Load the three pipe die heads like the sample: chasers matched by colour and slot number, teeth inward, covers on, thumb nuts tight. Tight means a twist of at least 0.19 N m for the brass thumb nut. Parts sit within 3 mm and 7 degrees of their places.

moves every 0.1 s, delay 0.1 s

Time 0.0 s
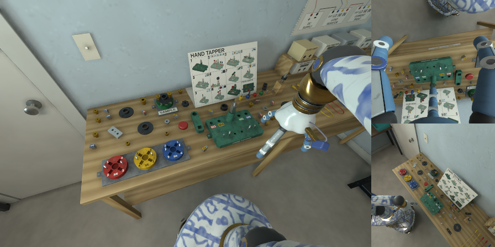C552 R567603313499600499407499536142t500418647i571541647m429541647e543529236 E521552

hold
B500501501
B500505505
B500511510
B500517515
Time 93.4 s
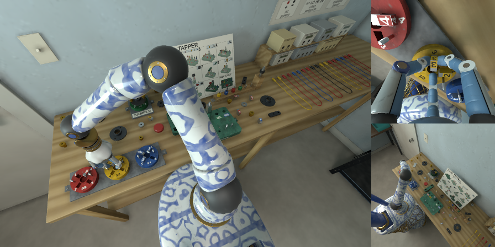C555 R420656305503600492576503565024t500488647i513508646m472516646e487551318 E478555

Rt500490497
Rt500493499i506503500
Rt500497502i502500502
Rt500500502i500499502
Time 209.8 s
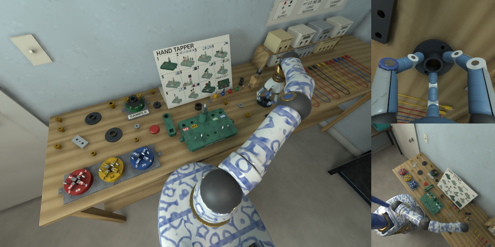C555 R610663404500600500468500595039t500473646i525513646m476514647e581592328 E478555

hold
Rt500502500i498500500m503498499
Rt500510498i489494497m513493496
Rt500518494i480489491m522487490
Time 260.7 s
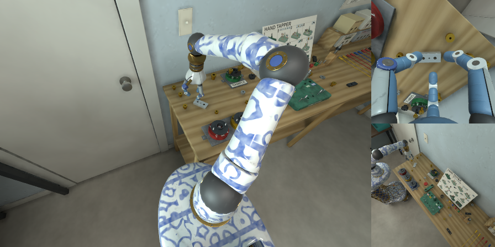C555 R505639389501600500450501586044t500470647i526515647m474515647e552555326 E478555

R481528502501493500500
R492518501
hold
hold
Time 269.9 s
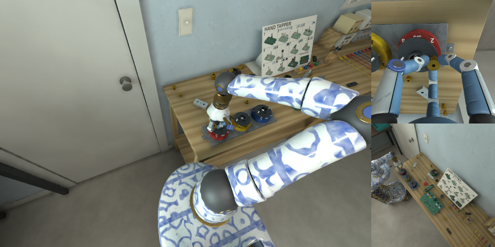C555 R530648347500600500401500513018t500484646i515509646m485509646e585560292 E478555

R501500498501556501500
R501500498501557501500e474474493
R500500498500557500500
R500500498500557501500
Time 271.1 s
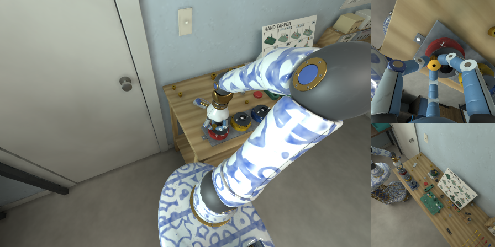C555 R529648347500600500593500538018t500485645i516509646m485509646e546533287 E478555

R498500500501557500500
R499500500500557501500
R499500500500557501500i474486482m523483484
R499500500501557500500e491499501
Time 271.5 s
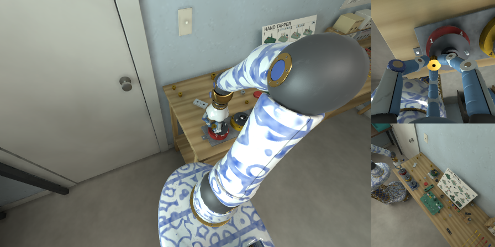C555 R529648348500600500590500457018t500485646i516509646m485509646e537531287 E478555

R499500500501556500500
R499500500500553501500
R499500500500533501500
R499500500500512500500
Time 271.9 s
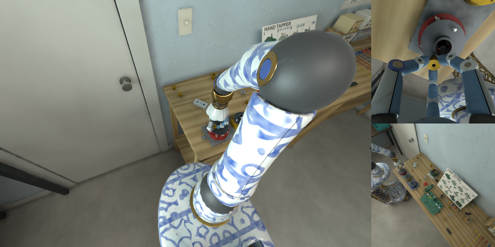C555 R529648348500600500534500406018t500484646i515509646m485508646e533530288 E478555

hold
R499500500500500500500
Rt500514493i480488488m518488489
R499499500500499500500t500505498i493496497m507496497
R499498500500498500500t500499500i501500500m499500500
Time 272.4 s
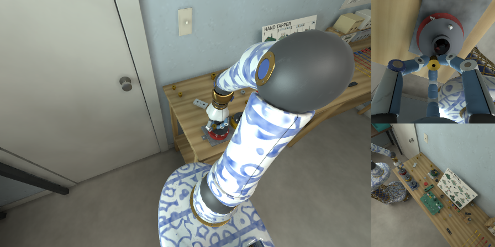C555 R529648348500600500529500404018t500484646i515509646m485508646e533530288 E478555

R499498500500497500500t500499500i501501500m499501500
R499498500500494500500t500498500i501501500m499501500
R499499500500488500500t500498499i501501499m498501499
R499500500499480500500t500494500i504502499m495502500
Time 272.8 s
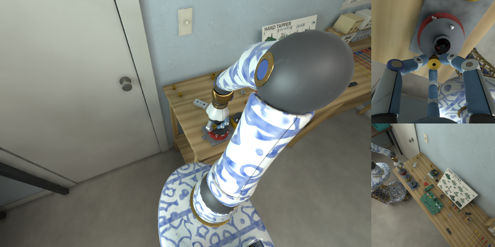C555 R529648348500600500532500405022t500482646i518511647m483509646e532530287 E478555

R499500499499465500500t500494500i505502499m495503500
R499500499500451500500i505502500e507501498
R500500499500444499500t500497500i502501500
R501500499500443499500i500500501
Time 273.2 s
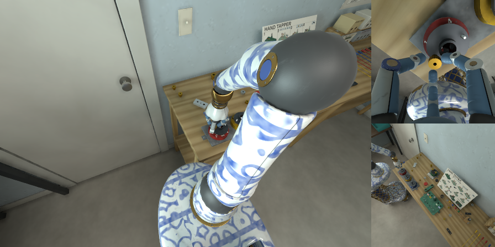C555 R529647348500600500574500433033t500476646i522513646m479512646e534530287 E478555

R500500499499443500500e513502499
R500500498499443500500
R501500499500443500500e520504498
R500500499500443500500
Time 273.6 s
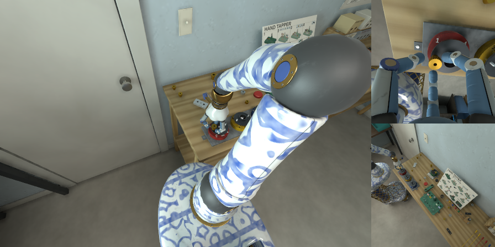C555 R529647347500600500599500511035t500474646i523513647m478513646e538531287 E478555

R501499500499444500500e529508499
R501500500499444499500e533511500
R502500500500443499500
R501500500500443500500e537516501
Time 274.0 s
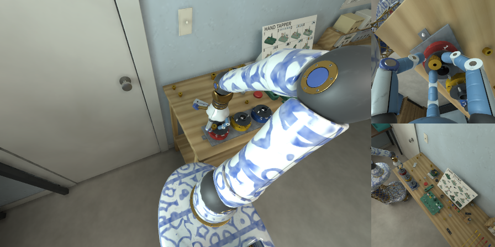C555 R529647347500600500566500575035t500474646i522513647m478513646e550534286 E478555

R501500500499444500500
R501500501499444499500e537521504
R501500501500444499500
R501500501500444499500
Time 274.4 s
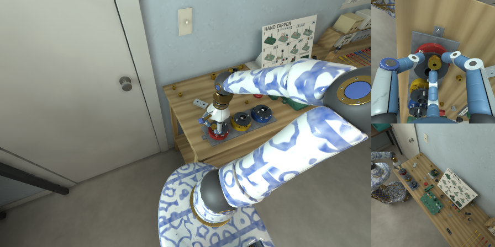C555 R530647347500600500477500597035t500474646i522513647m478513646e566542287 E478555

R501500500499443499500e531526507
R500500501499443499500
R500500502500444500500
R500500501500444499500e523528509
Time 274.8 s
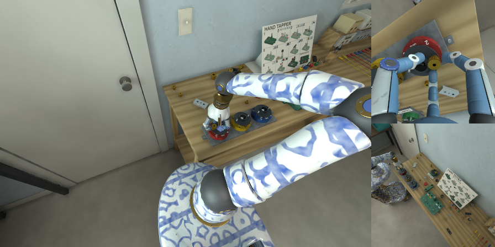C555 R530647347500600500412500548035t500474646i522513647m478513646e579553290 E478555

R500501501500444499500
R499501501500447499500
R499501500499466499500
hold
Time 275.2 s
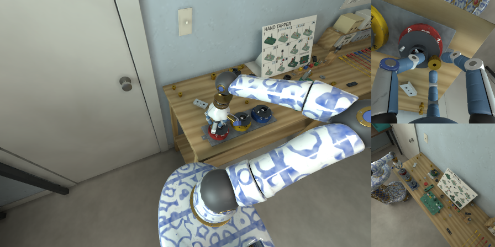C555 R530648348500600500403500478035t500474646i522513647m478513646e588565293 E478555

hold
hold
Rt500504501i495497500m503498501
hold
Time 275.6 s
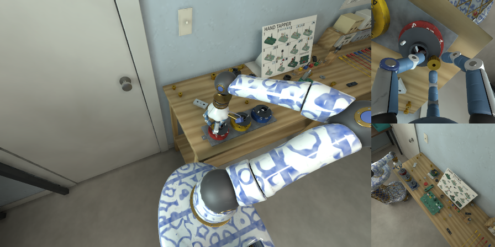C555 R530648348500600500409500459035t500474646i522513647m478513646e588566294 E478555

Rt500504500m504498500
Rt500503500
Rt500508496i490494495m510494495
Rt500517493i479488488m520488489
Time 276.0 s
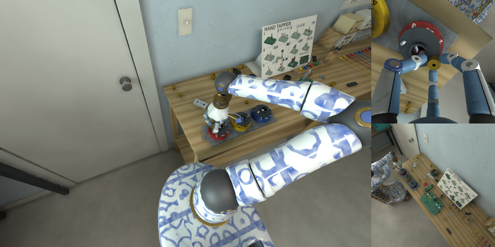C555 R530648348500600500409500459026t500479647i518510647m482511646e588566294 E478555

Rt500523487i471483479m528484480
Rt500519490i473485482m526486483
R501499500501513500500t500517491i475485483m524487484e498497498
R501499500501536500500t500515492i477486485m523488486
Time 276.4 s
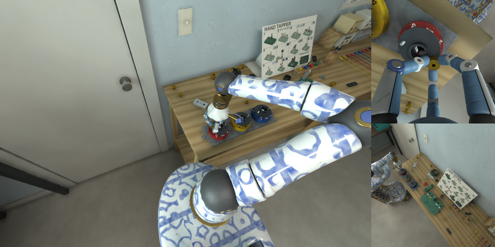C555 R530648348500600500409500459018t500484645i515509646m484508645e588566294 E478555

R501500499500553501500i477487485m521487486
R501500499500559501500t500514493i477488486m520487487
R501499498500560501500t500513493i478489487m519487488e477472491
R501500498500560500500
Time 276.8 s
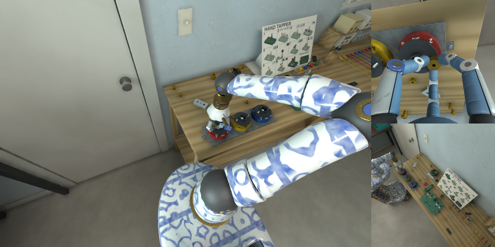C555 R530648347500600500406500535018t500484645i516508646m485510645e582557291 E478555

R500500498501560500500i479489487m519488488
R500499498501560501500t500512494i479489487e468473492
R500500498500560501500
R500500498500561501500e465478495
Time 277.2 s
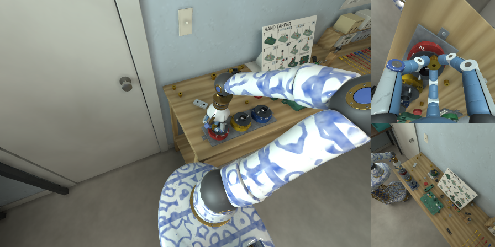C555 R530648347500600500467500594018t500485644i516509646m485510645e570545288 E478555

R499499498500560500500
R499500498500560501500
R499500499501560501500e463484498
R499500499501561500500i478490487m518486488
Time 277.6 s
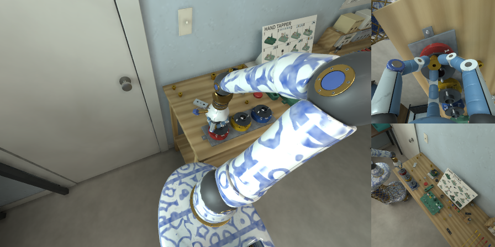C555 R529648347500600500552500586018t500485644i516509646m485510645e554536287 E478555

R499500499500560500500e469490500
R499500500500560501500
R499500500501560501500i477489486e479495501
R499499500500560500500
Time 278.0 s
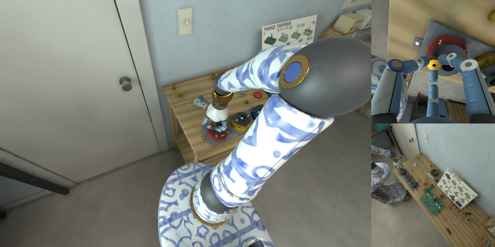C555 R529648347500600500599500515018t500485645i516509646m485509645e541531287 E478555

R499500500500561500500
R499500500501561500500
R500499500501560501500e492499499
R500500500500560501500
